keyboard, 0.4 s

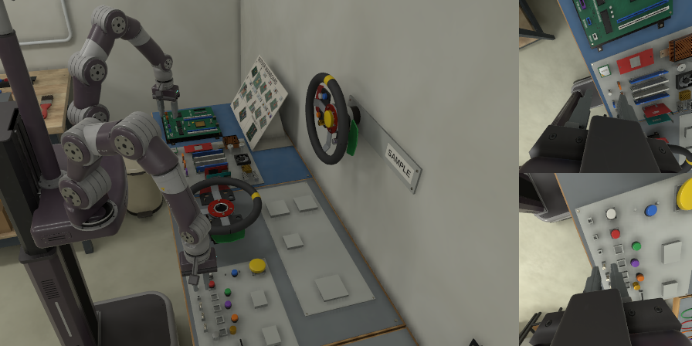R -145 998 776, 1 100 1, 98 -1 20, 20. L -349 888 1533, 1 100 0, 97 -1 -24, 46. Base. Camera 1951, 1 61 79, 100 -2 0

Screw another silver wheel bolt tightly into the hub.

R> a4 f27 s16 q3 L> s1
